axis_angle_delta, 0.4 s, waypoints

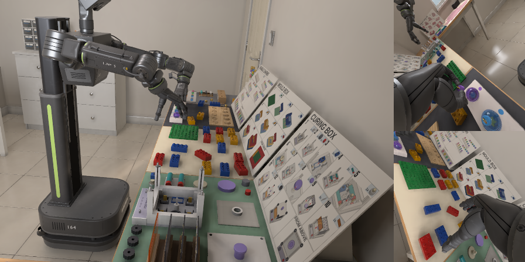R 519 -485 167, 0 0 -100, 87 49 0, 81, tips 13 -10 103, 18 89 104, 3 90 105, -11 90 102, -24 88 86. L 509 -51 77, 0 0 -100, 13 99 0, 3, tips 15 -27 91, 16 -48 92, 6 -37 56, -8 -35 50, -18 -34 45. Base. Camera 624 -1489 515, 0 93 -36, 100 3 8

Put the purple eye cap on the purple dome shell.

right position: 0.0 0.0 0.0; thumb: 0.0 0.0 0.0
left position: 0.0 0.0 -0.6; gripper: 0.0; thumb: -0.1 -0.4 -0.2; index: 0.1 0.4 -0.2; middle: 0.0 0.0 0.1; ring: 0.0 0.1 0.0; little: 0.0 0.0 0.0
base: 0.0 0.0 0.0
